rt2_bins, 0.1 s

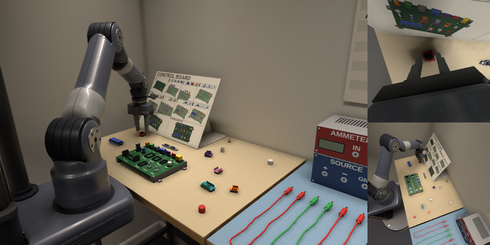R 500 336 884, 0 0 -100, 37 -93 0, 38. Base. Camera -193 -690 1315, 65 69 -32, 72 -69 -4

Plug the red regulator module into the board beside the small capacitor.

0 128 128 125 128 128 129 166 128 128 128
